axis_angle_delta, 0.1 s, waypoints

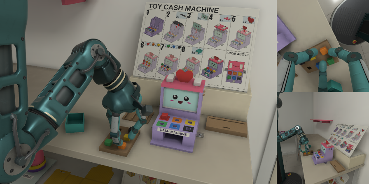R 318 76 51, 4 3 -100, -94 33 -3, 28, tips 0 -22 153, 19 11 152, -19 11 153. Base. Camera 31 -450 456, 49 77 -42, 85 -52 3

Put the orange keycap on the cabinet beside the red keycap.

position: 0.0 0.2 -0.5; gripper: 2.7; thumb: 0.0 0.0 0.0; index: -0.1 0.0 0.0; middle: 0.0 0.0 0.0
base: 0.0 0.0 0.0
